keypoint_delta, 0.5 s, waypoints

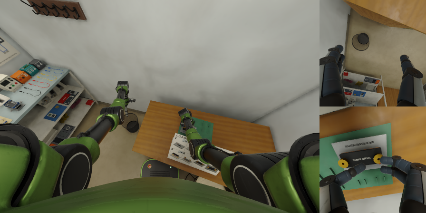R 260 997 370, 0 100 0, -91 0 43, 29, tips 0 -23 130, 12 23 131, -12 23 131. L -287 858 501, 0 100 0, -3 0 -100, 126, tips 0 75 145, 12 -74 147, -12 -74 147. Base. Camera 1062, 0 86 52, 100 0 0

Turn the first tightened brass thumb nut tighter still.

R486501504500500528501500475t500500500i500500500m500500500 L500500500 B500500500
